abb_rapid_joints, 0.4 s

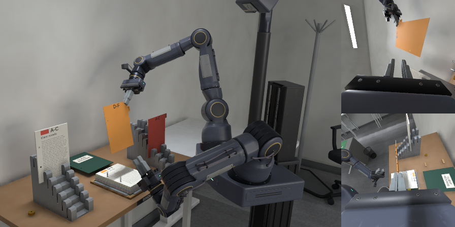R joints 10 6 -21 100 36 62 98, 458 -316 373, 46 56 -69, 60 -77 -22, 0. L joints 12 103 20 90 100 101 -121, 445 -93 177, 45 -57 69, 43 -54 -72, 18. Torso joints 576. Base. Camera 718 1175 746, -29 -92 -27, -95 29 4
T_ROB_R: MoveAbsJ [9.9,6.3,-20.7,99.9,35.5,62.4,98.0], vmax, fine, tool0;
T_ROB_R: g_MoveTo 0.0;
T_ROB_L: MoveAbsJ [12.3,102.8,19.9,89.5,99.7,100.6,-121.4], vmax, fine, tool0;
T_ROB_L: g_MoveTo 18.5;
Set_torso [575.9];
Set_base [0.0,0.0,0.0];

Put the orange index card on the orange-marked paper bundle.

T_ROB_R: MoveAbsJ [11.8,17.0,-20.0,92.4,43.1,73.8,106.1], vmax, fine, tool0;
T_ROB_L: MoveAbsJ [12.9,103.1,20.7,88.7,98.7,100.9,-120.6], vmax, fine, tool0;
